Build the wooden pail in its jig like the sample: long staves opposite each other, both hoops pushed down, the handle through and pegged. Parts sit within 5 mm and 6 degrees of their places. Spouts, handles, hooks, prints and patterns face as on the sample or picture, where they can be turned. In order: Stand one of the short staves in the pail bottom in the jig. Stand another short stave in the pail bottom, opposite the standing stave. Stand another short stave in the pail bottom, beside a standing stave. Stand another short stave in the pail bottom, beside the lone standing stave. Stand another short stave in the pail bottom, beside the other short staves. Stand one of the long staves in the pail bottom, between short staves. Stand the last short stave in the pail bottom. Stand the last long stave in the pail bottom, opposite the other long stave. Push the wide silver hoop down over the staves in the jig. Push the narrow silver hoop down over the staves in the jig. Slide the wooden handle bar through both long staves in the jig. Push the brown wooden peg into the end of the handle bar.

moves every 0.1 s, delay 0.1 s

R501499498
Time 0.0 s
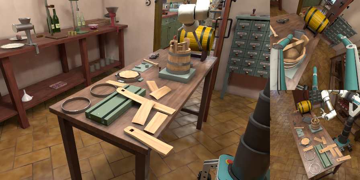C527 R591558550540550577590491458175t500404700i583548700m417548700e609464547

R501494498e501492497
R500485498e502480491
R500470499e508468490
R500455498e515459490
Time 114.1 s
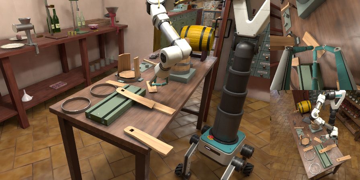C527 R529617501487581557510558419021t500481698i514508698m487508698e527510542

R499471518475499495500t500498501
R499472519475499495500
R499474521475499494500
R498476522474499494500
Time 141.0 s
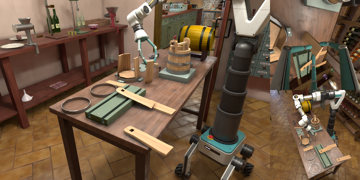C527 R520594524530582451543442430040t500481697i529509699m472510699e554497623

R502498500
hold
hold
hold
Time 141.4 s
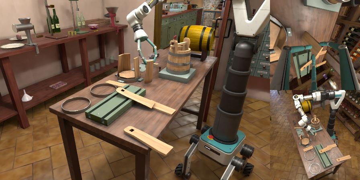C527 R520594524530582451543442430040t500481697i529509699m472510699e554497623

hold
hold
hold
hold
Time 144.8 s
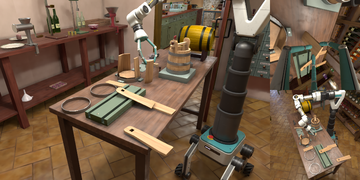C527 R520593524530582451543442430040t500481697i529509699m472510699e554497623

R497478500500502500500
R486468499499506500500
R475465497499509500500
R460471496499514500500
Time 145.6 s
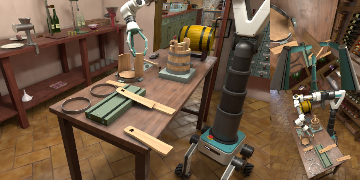C527 R502582523521580444527440425040t500481697i529509699m472510699e554496623

R478509519499509500500
R490508517
R495506515500503501500
R498504511
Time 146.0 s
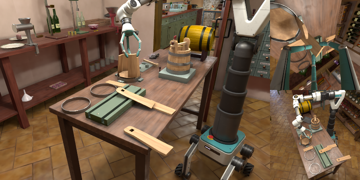C527 R494585528516580441520439423040t500481697i529509699m472510699e553496622

R500503508
hold
hold
hold
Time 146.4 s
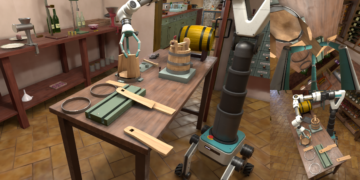C527 R493586531514580441519440423040t500481697i529509699m472510699e554496623

hold
hold
hold
hold
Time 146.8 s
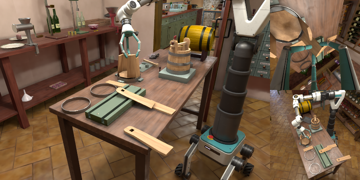C527 R493587531514580442519440423040t500481697i529509699m472510699e554496623

hold
hold
hold
hold
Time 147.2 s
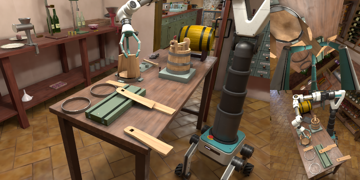C527 R493587531514580442519440423040t500481697i529509699m472510699e554496623

hold
hold
hold
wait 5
R502500501
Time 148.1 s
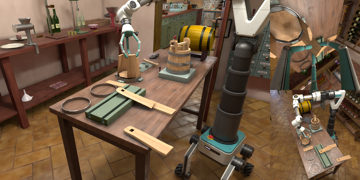C527 R493587531514580442519440423040t500481697i529509699m472510699e554496623

R501502502
R500505504
R499507505
R499506507500501500500
R499503508
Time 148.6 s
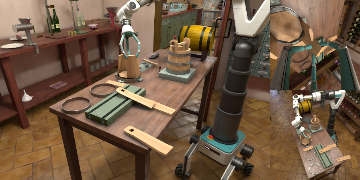C527 R493588532514580442520440423040t500481697i529509699m472510699e554496623

R499500509
R500499510500500500500
R500499509
R500499507e500503499
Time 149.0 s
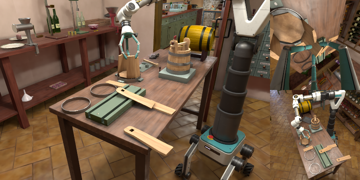C527 R492589535514580441519440422040t500481697i529509699m472510699e554496623

Re500503499
hold
hold
hold
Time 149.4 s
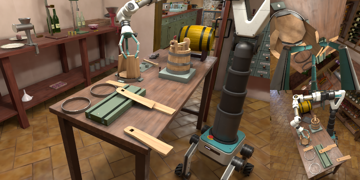C527 R492590536514580441519440422040t500481697i529509699m472510699e555497624

hold
hold
hold
R502498500
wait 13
R502499500
R502501500
R502503500
R502506500
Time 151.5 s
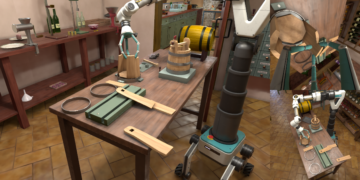C527 R492590536514580441519440422040t500481697i529509699m472510699e555497624

R502509500
R503511500
R503511500
R502509500i486498497m515497497
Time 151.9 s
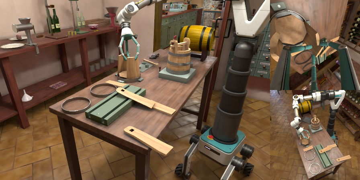C527 R492593536515580441519440422040t500481697i528509699m472510699e554497623

Rt500495501i491501498m510500498
R502502500t500486502i500506500m500506500
R502500500t500481503i506509501m494509501
Rt500486502i506510501m493509501
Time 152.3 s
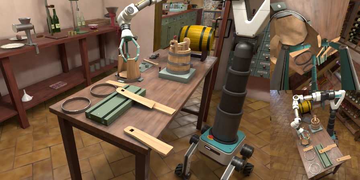C527 R492595537514580441519440422051t500470698i530513699m470513699e553497622

Ri506508501m494508501
Ri502503500m498503500
hold
R502498500i499499500m501499500
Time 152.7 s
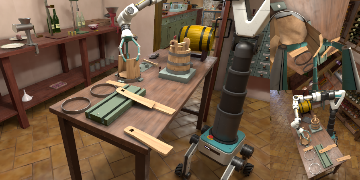C527 R492595536514580441519440422070t500460700i536521700m464521700e553497622

R502493499
R502486499
R502476498
R501467499
R497460503
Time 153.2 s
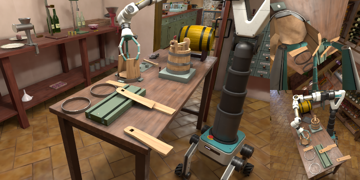C527 R492593536514580442519440422068t500460700i535521700m465521700e554497623

R494458509
R492462512
R492469512
R495480508
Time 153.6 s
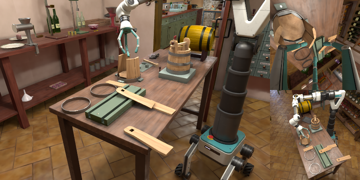C527 R490581538514580442519440422068t500460700i535521700m465521700e557496625

R498489505
hold
hold
hold
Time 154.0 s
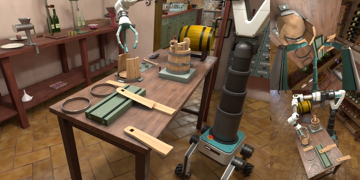C527 R488576540514580441519440422068t500460700i535521700m465521700e557496626

hold
B504500502
B516502508
B532505515
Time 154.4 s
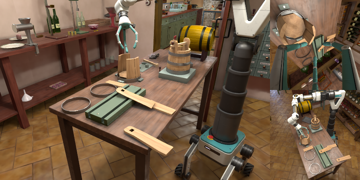C527 R487576538515580441520439423068t500460700i535521700m465521700e555496623

B546508521
B552510525
B551510525
B543508521
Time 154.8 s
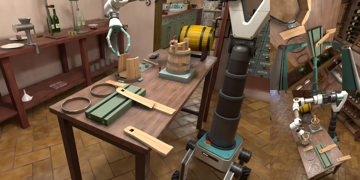C527 R476577513518580443524440424068t500460700i535521700m465521700e542496607

B529504514
hold
hold
hold
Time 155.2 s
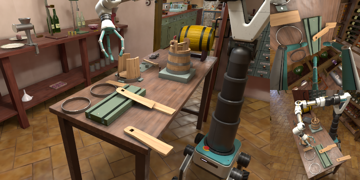C527 R470576498520580444526440424068t500460700i535521700m465521700e530496591

hold
hold
hold
hold
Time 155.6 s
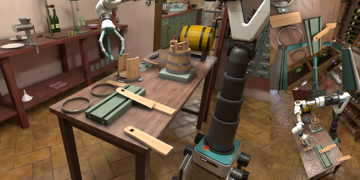C527 R470577500520580443526440425068t500460700i535521700m465521700e530496592

hold
hold
R500505504502501499500t500499500i501500500m499500500
R498513510504502497500
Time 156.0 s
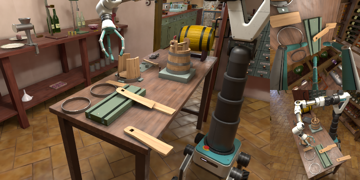C527 R470577500520580443526440425068t500460700i535521700m465521700e530496592

R494527519508504494500
R491538526511506491500
R489546531513507490500
R488549534515507489500
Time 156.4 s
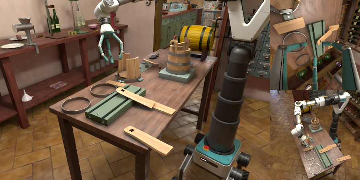C527 R468587507524583450518446418069t500459700i536520700m464521700e527496587

R488550535515507489500
R487551535515508489500
R488552535516508489500
R488550534515508489500
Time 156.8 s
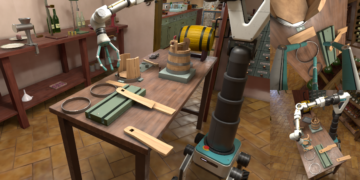C527 R464601517530586460506456410069t500459700i536520700m464521700e521498580

R490542529513506491500
R492532522510505493500
R497519514e485514467
Re491508479
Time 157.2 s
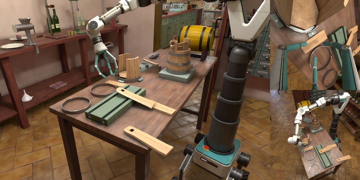C527 R461615527537588469496469405069t500459700i536520700m464521700e513504565

hold
hold
hold
hold
hold
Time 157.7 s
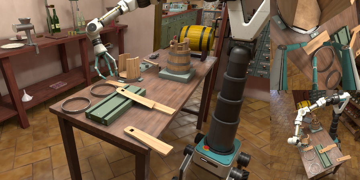C527 R461616528537588470495470405069t500459700i536520700m464521700e513504564

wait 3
R503504500501500500500
R503510500
R503517500
R503520500
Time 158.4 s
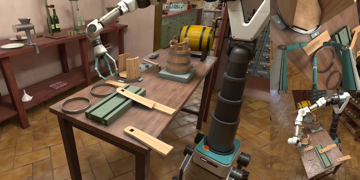C527 R461618527537588471495470405069t500459700i536520700m464521700e513505563

R503518501
R503513500t500503500i497499500m503499500
R502507500t500509500i493496500m507496500
R501503501t500512500i490494500m511494500
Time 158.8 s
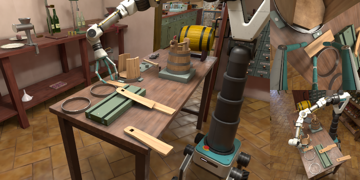C527 R461624528537588471495470405066t500461700i534520700m466520700e512508559

R500500500t500513500i490494500m511494500
R500499501t500502499i498499499m502498499
R500499501501500500500t500505498i496497498m507492497
R500500501501501499500t500509497i491495497m513487495
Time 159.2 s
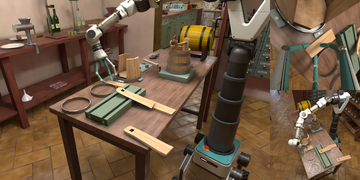C527 R460625528537588471495470405049t500469699i524514699m472519700e511510557

R501500501501502499500t500512497i488493497m515486496
R501500501501503499500t500514497i490494498m515485496
R502500500501503499500i495497499m513483496
R502500500502503499500
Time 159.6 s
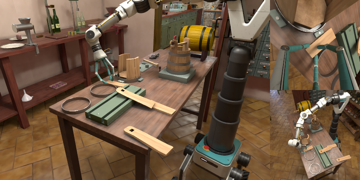C527 R459625528538588471493472404037t500471699i512507696m475521699e511511556

hold
Rm511481496
hold
Rm510480496
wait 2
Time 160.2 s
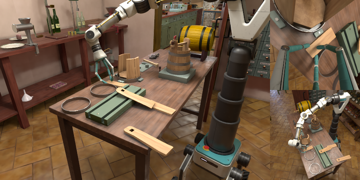C527 R459625528538588471491473404037t500471699i512507696m476521699e511511555

R504495500502500504500m510479496
R505490500505501508500
R508482499509501513500
R511475497511501517500
R514470493513501520500
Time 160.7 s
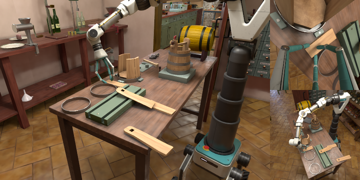C527 R459624529532591475492477403038t500471699i512507696m473518700e513506563

R516468490514501522500
R517468488514502523500
R518469487514501524500
R518471486514501524500
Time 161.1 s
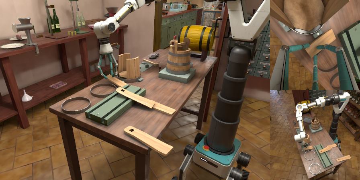C527 R462615528509599492494492400038t500471699i512507696m473518700e524498583

R519472486514501524500
R521474486515501524500
R522477486515501524500
R523480485515501524500
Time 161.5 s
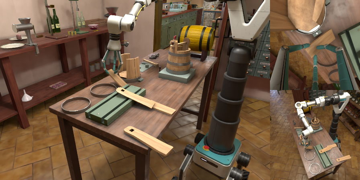C527 R466607525484598507494506400038t500471699i512507696m473518700e527498588

R524482485515501524500
R525485484515500524500
R525488484515500524500
R525491484514500523500
